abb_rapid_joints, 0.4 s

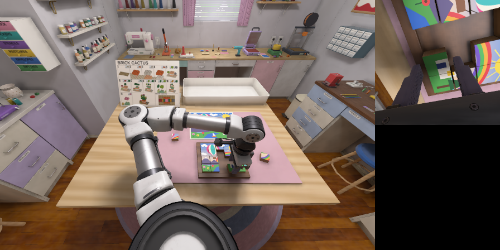R joints -28 92 87 134 86 91 -11, 508 -216 59, 0 0 -100, 100 -8 0, 46. Torso joints 637. Base. Camera 251 -5 571, 70 -5 -71, -7 -100 0
MoveAbsJ [-28.3,92.5,86.6,134.1,85.9,90.7,-11.2], vmax, fine, tool0;
g_MoveTo 46.1;
Set_torso [637.1];
Set_base [0.0,0.0,0.0];

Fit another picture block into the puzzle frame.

MoveAbsJ [-38.6,91.0,83.1,132.5,84.5,94.4,19.8], vmax, fine, tool0;
Set_base [0.0,-0.1,0.0];
